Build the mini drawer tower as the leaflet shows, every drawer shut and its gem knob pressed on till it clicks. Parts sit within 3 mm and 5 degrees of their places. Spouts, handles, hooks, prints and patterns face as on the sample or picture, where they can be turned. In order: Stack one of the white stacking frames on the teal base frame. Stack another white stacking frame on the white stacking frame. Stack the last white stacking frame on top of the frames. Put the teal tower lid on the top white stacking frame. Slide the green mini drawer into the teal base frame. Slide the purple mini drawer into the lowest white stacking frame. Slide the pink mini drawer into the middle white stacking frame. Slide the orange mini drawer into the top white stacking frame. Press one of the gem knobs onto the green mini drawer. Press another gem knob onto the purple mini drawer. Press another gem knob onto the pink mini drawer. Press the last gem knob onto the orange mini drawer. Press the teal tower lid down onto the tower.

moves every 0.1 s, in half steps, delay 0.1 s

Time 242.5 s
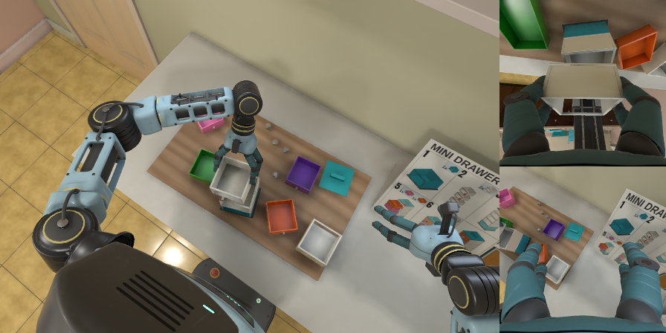C568 R584666293501576564600500499112t519434631i519566631m481566631r481434631e582664192 L491706335486586451594496466089t518553632i519447632m481447632r481552633e424657343

L510504492
L504500496500496502500
hold
hold
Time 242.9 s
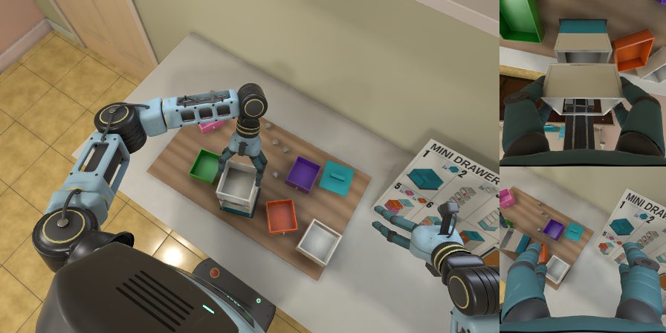C568 R584666293501576564600500499112t519434631i519566631m481566631r481434631e582664192 L494707334486585449596499472089t518553632i519447632m481447632r481552633e427658342

hold
hold
L496498500
L494498500
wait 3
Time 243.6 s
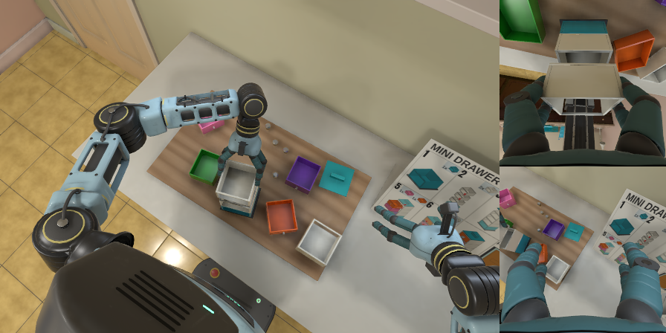C568 R584666293501576564600500499112t519434631i519566631m481566631r481434631e582664192 L493707334486585449596499472089t518553632i519447632m481447632r481552633e427658342

L500516498500498500500
L500532496
L500538496
L498532496
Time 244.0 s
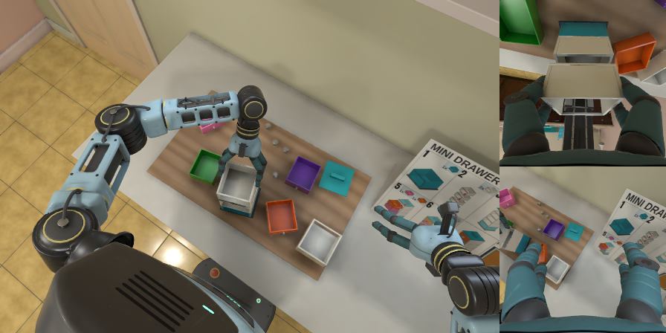C568 R584666293501576564600500499112t519434631i519566631m481566631r481434631e582664192 L493710334486585449596500473089t518553632i519447632m481447632r481552633e427659342

L498524498504500500500
L498518498506500498500
L496518496
L494522496
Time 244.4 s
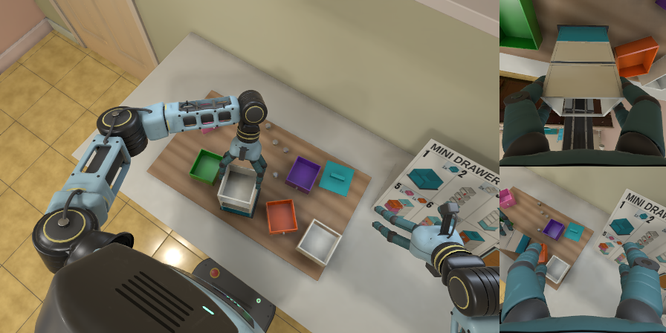C568 R584666292501576565600500499112t519434631i519566631m481566631r481434631e582664192 L494713334486586450596500473089t518553632i519447632m481447632r481552632e427660341

L494522496
L494520496504500500500
Lt500466498
hold
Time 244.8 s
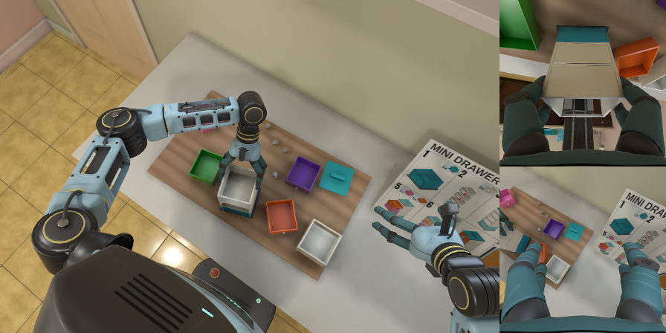C568 R584666292501576564600500499112t519434631i519566631m481566631r481434631e582664192 L494714333487586450596499473089t518553632i519447632m481447632r481552632e427661341

hold
R492514502496502504500t500503501i500496502m500496502r500504502 L496510500498500502500t501467499i500553492m500553492r500448492
R484534507490506508500t500513504i500480505m500480505r500520505 L498504500496500502500t500475500i500541497m500541497r500460497
R472562509483510515500t500504501i500494502m500494502r500506502 L498502500496500502500t500492501i500514501m500514501r500486501
R464584512477514519500t500513503i500479504m500479504r500521504 Lt500501500i500499500m500499500r500501500
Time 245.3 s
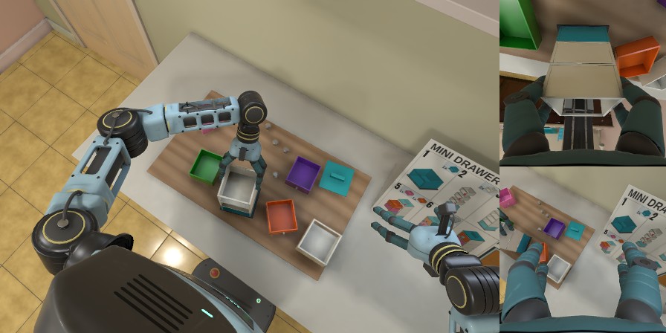C568 R583668293500578563600502498107t519438633i519561633m481561633r481439633e582664193 L494714333486585449596500473090t518553631i519447632m481447632r481552632e428661341

R456598512471516523500t500495497i500508496m500508496r500492496 L498500500t500503500i500497500m500497500r500503500
R454602512467518523500t500504500i500494500m500494500r500506500 L498498500t500504501i500496501m500496501r500504501
R454596510463516524500t500492497i500513496m500513496r500487496 L498486504t500511500i500490500m500490500r500510500
R456588508461516522500 L500470510t500511499i500489499r500509499
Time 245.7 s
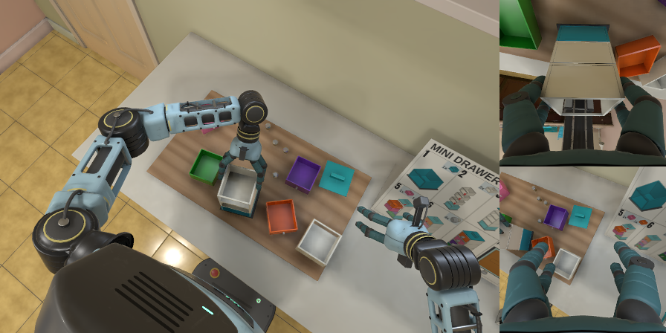C568 R577685295494587550598514487096t519442633i519554634m481554634r481446634e584664196 L494714334486584448596500473098t518557631i519442632m481443632r481556632e428661341

R458578506459514520500i500509497m500509497r500491497 L503460522502498498500t501506499i500494499m500495499r500506499
R460570506459514518500 L504458536502498496500t501500500i500499499
R462562506457514516500 L504470558504498492500m500500499
R464558506457512514500 L503480574503498488500i500501500
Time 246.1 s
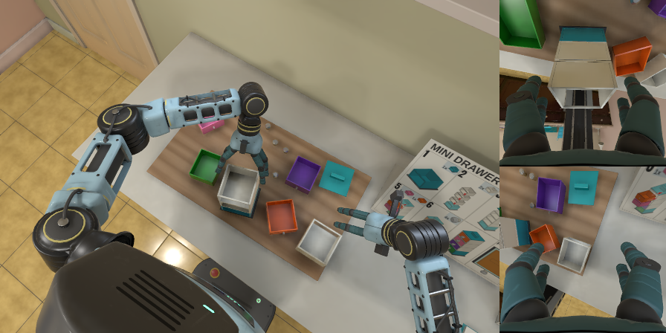C568 R570700296486595528594521474108t519437631i519562631m481562631r481438631e583671208 L494708337487585449596499474112t519566631i519434631m481436632r481564632e428658342

R464554506454512512500e491520578 L491490576503496488500
R466552505454512510500e497502574 L473498567504496490500
R468548503454512508500e503488572 L442504555506498494500
R468546501456510508500e501484570 L416506542t500495500i500505500m500505500r500496499
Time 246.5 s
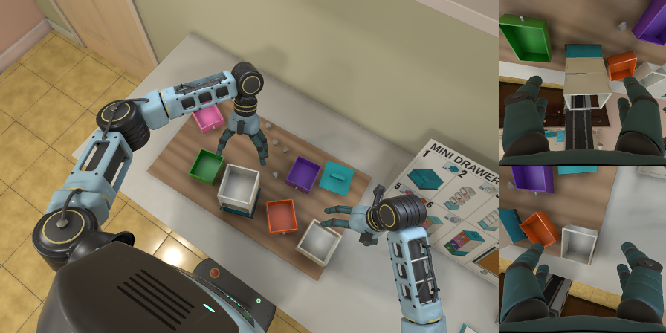C568 R564710296480598502590519461109t519437631i519562631m481562631r481438631e582675221 L494706350494586450597493475112t519565631i519435631m481435631r481564632e428656343

R470544501456510506500e497482572 L393510531502502502500
R470542501456510506500e491484574 L381514523500502506500t500495500i500505500m500505500
R474540503456510506500e487486575 L375520519498502508500t500496500i500505500m500504500r500496500
R476538501460508504500e483490569 L377524517496502508500t500496501i500507502m500507502r500493502e425492489
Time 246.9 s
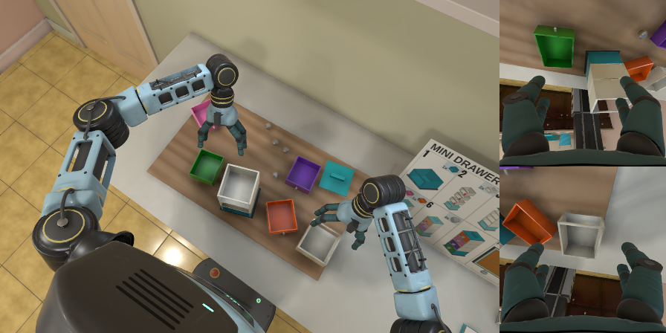C568 R558719296475594476586511451109t519437631i519562631m481562631r481438631e581672233 L477708357494587452597493475104t519560631i519440631m481440631r481561631e415655343

R482530501468506501500e482492557 L382526513494502508500t500486502i500521503m500521503r500478503
R486520499478504501500e486492541 L394524509494504510500t500495500i500507501m500507501r500492501
R492510498488502501500 L416520506t500489501i500517501m500517501r500483501
L440514503496502506500t500507498i500490497m500490497r500510497
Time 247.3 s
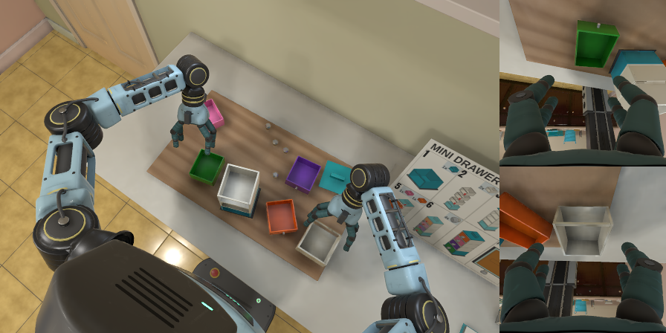C568 R554724297472586458584501446109t519437631i519562631m481562631r481438631e578670244 L456712360489586450597497474080t519550633i519453634m481454634r481547633e402654340

L466508499m500489498r500511498
hold
hold
Lt500501500i500497500
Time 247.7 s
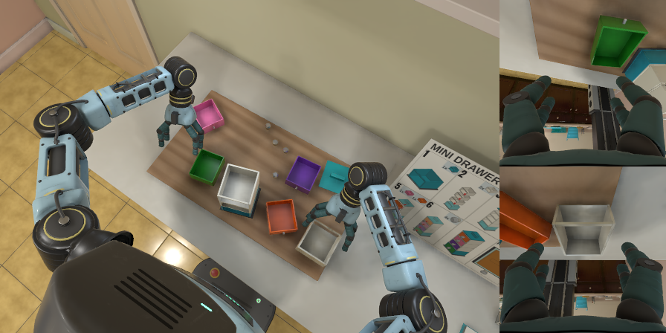C568 R554725297472585456584500446109t519437631i519562631m481562631r481438631e578670245 L448714360487585448596499473093t519556631i519446631m481446632r481554632e398654339

hold
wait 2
R502500496
L504498496
hold
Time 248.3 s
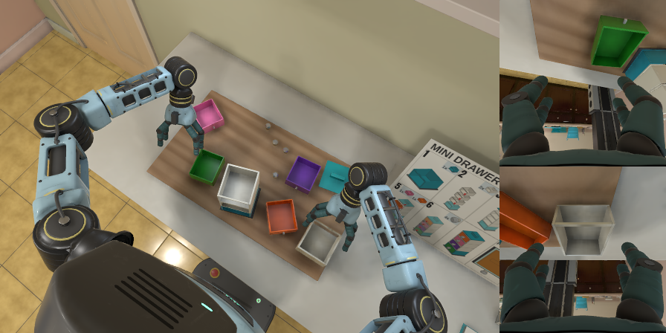C568 R554725296472585456584500446109t519437631i519562631m481562631r481438631e578670245 L448714360486585448596499473097t519557631i519443631m481444631r481556631e398654339

hold
hold
hold
R500518498e498498506
R500538498e496498510
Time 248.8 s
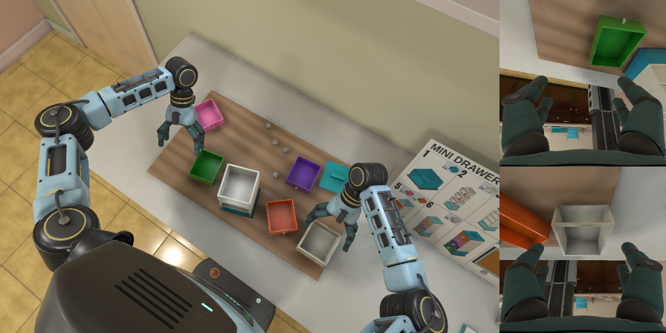C568 R554725296472585456584500446109t519437631i519562631m481562631r481438631e578670244 L448714360486585448596499473097t519557631i519443631m481444631r481556631e398654339

R500562498e491506514
R502572498 L500500498
R502564498
R500548498t500506500i500494500m500494500r500506500
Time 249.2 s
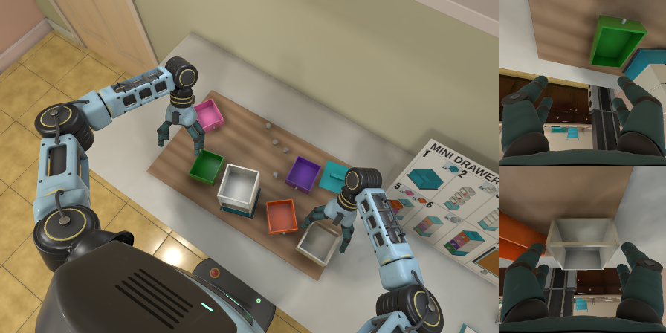C568 R555736297471585455584500446109t519437631i519562631m481563631r481438631e577671246 L448714360486585448596499473097t519557631i519443631m481444631r481556631e398654339

R500526498t500507501i500495501m500495501r500505501
R500512498t500515503i500477504m500477504r500523504
Rt500504500i500496500m500496500r500504500
Rt500498499i500501499m500502499r500498499
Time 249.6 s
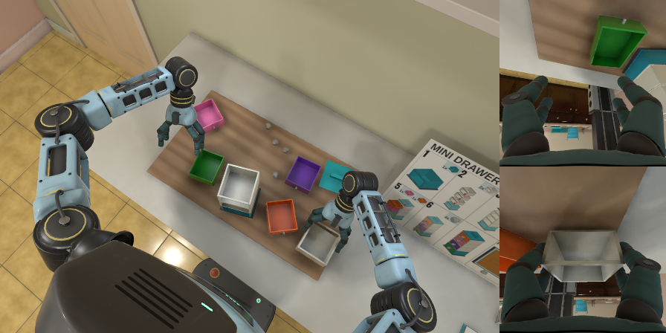C568 R555740297472585456584500446094t519445632i519555633m481554633r481446633e575673247 L448714360486585448596499473097t519557631i519443631m481444631r481556631e398654339

Rt500513501i500479501m500481501r500520501
Rt500528501i500456498m500457498r500543498
Rt500537498i500444492m500444491r500556491
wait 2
R500484496
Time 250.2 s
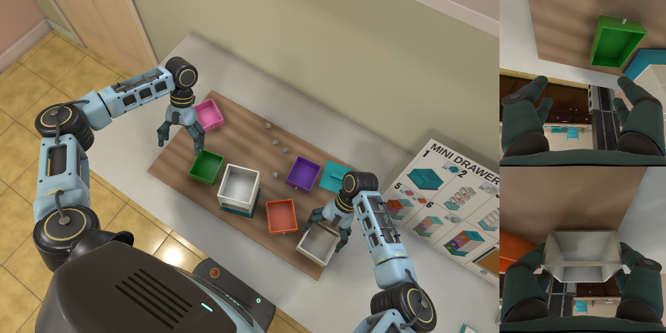C568 R555741297472585456584500446090t519448632i519553632m481553632r481447632e575673247 L448715360486585448596499473097t519557631i519443631m481444631r481556631e398654339

R500466496
R500454498504496502500
R500454498506492504500
R502460498512484505500
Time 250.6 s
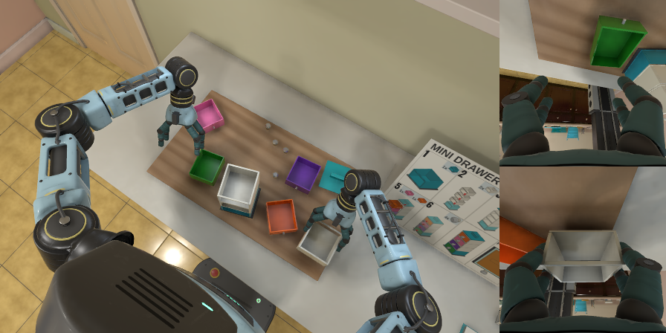C568 R555735297472586457585501447090t519448632i519553632m481553632r481447632e576672246 L448715360486585448596499473097t519557631i519443631m481444631r481556631e398654339

R502468498516478507500
R504474498520470509500
R502480500524466511500
R500482500526462511500
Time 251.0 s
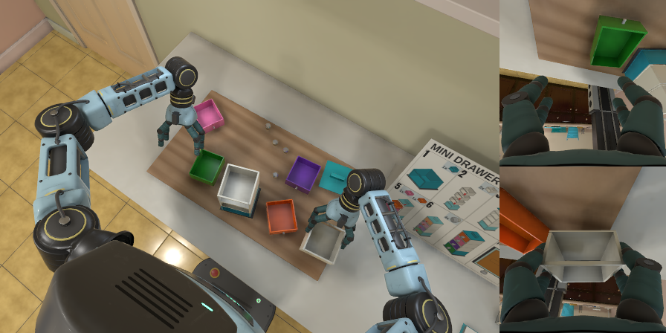C568 R555730297474589462591510460090t519448632i519553632m481553632r481447632e579670243 L448715360486584448596499473097t519557631i519443631m481444631r481556631e398654339

R496484500526462509500
R494484502524462507500
R490484504524462507500
R488482507524460507500
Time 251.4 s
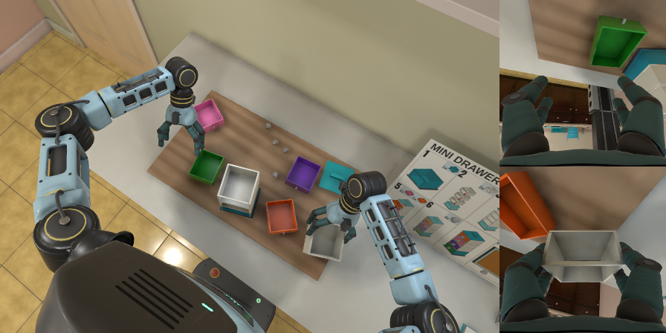C568 R555727298477593471597519484090t519448632i519553632m481553632r481447632e582668239 L448714360486585448596499473097t519557631i519443631m481444631r481556631e398654339

R484482507524460505500e510486492
R482482507524460505500
R478482507522460503500
R476480509522460503500
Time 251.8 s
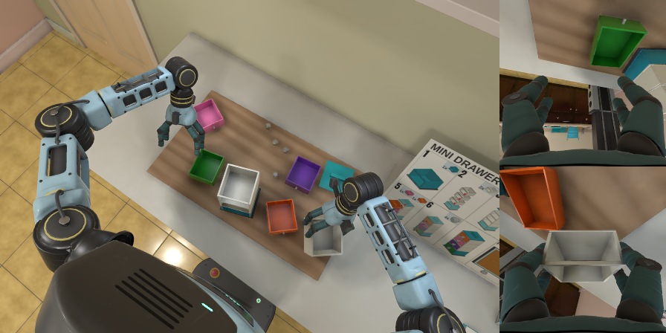C568 R552724299480596480597523512090t519448632i519553632m481553632r481447632e583666237 L448715360486585448596499473097t519557631i519443631m481444631r481556631e398654339

R474478509522460501500
R472478509522460501500
R470478509522458499500
R470478509522458499500
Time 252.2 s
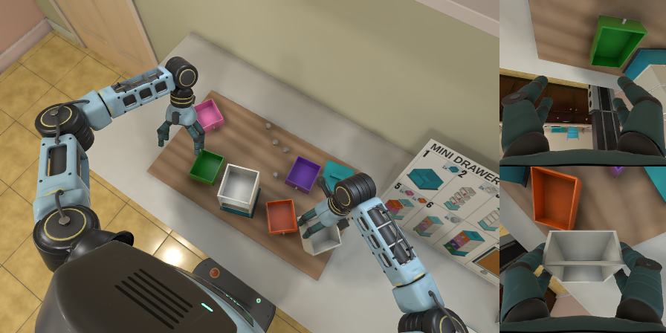C568 R547721302484598488590520538090t519448632i519553632m481553632r481447632e584665236 L448715360486585448596499473097t519557631i519443631m481444631r481556631e398654339

R470478511522458497500
R470478511520458497500
R470476511520458495500
R470476509518458495500
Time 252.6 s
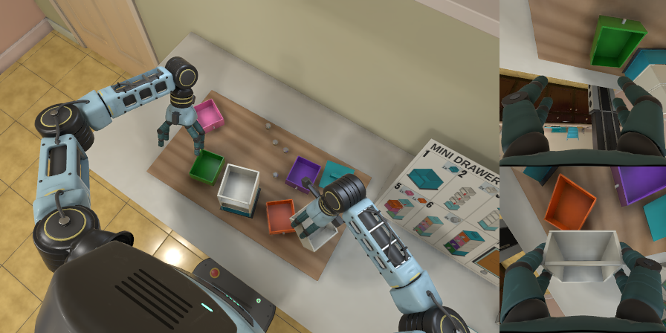C568 R542717304487599497577512563090t519448632i519553632m481553632r481447632e584665237 L448715360486585448596499473097t519557631i519443631m481444631r481556631e398654339

R470474509518458493500
R468474507518458493500
R468474509518458491500
R468474509518458491500
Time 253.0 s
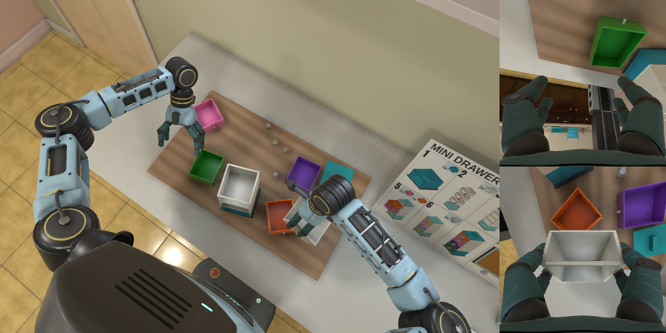C568 R537713306491599506559501581090t519448632i519553632m481553632r481447632e584664239 L448715360486585448596499473097t519557631i519443631m481444631r481556631e398654339

R468474509518458489500
R468474507516458489500
R468472507515456487500e497484524
R468472507513456485500
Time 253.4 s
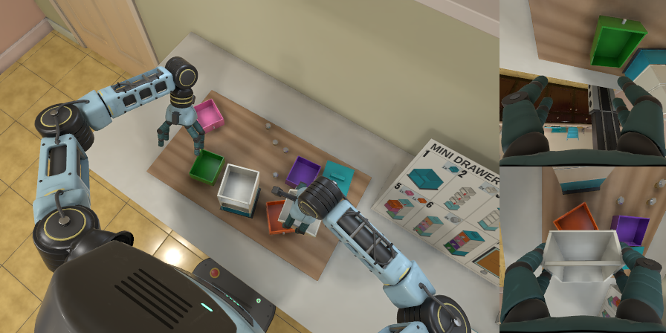C568 R531708308495599514535488593090t519448632i519553632m481553632r481447632e583663242 L448715360486585448596499473097t519557631i519443631m481444631r481556631e398654339

R470472507513458485500
R468472507513458485500
R468470509513458485500
R468470509513458483500
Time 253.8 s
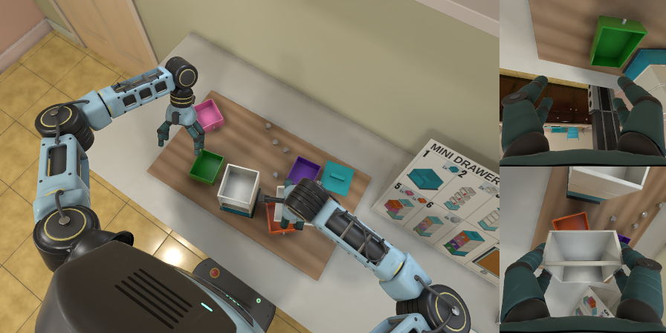C568 R526704310500598522508478597090t519448632i519553632m481553632r481447632e582660246 L448715360486585448596499473097t519557631i519443631m481444631r481556631e398654339

R468470509511458482500
R468472507511458482500
R466472507509458482500
R466474507509458482500
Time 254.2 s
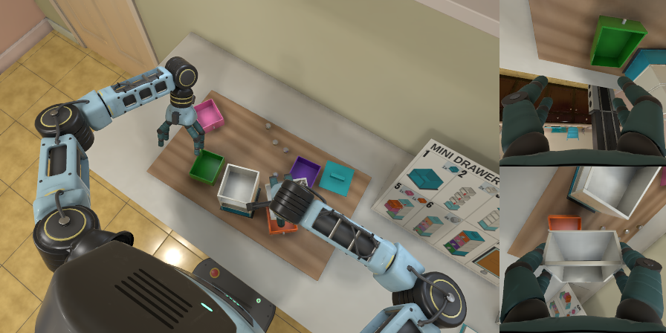C568 R520699313503596529480472594090t519448632i519553632m481553632r481447632e580657252 L448715360486585448596499473097t519557631i519443631m481444631r481556631e398654339

R464476508509460480500t500535498i500445491m500447491r500553491
R464478508509460480500
R462480510509460478500
R460482510507458478500
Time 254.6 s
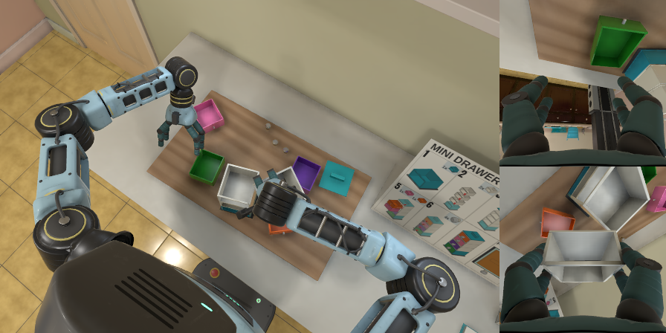C568 R514694315507593536454471584090t519448632i519553632m481553632r481447632e577654258 L448715360486585448596499473097t519557631i519443631m481444631r481556631e398654339

R458486508507458478500
R458490508505460478500e472474537
R458492508505460478500
R456496508505460478500
